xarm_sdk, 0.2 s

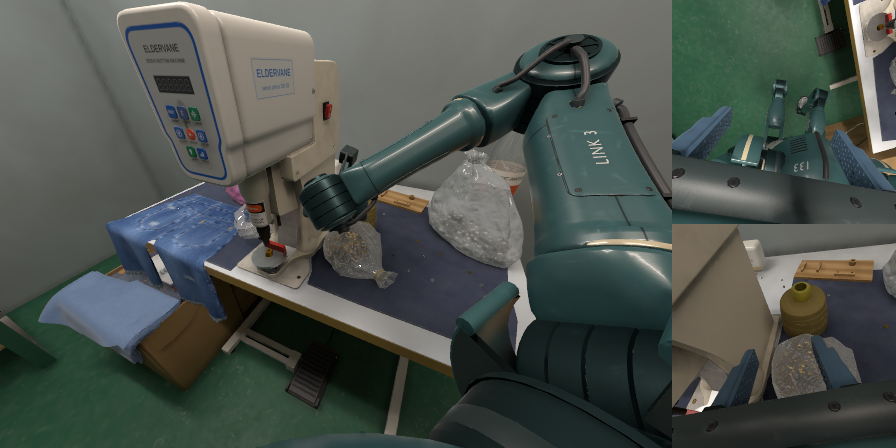R 466 -284 932, 66 -53 -53, -62 -78 0, 60. L 316 157 1237, 0 0 -100, 0 -100 0, 110. Base. Head -32 35. Camera 104 -46 1190, 69 -43 -57, -53 -85 0
right.set_servo_cartesian([466.3, -283.9, 932.3, 179.8, -58.0, -38.2])
right.set_gripper_position(461)
left.set_servo_cartesian([316.2, 156.5, 1236.7, 179.8, 0.0, 0.1])
left.set_gripper_position(850)
base.move(0.0, 0.0, 0.0)
head.move(-32.0, 35.1)

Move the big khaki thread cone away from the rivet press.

right.set_servo_cartesian([495.1, -325.1, 926.6, 179.9, -58.0, -39.0])
left.set_servo_cartesian([316.3, 156.2, 1236.8, 179.9, 0.0, 0.1])
base.move(-0.1, 0.0, 0.0)
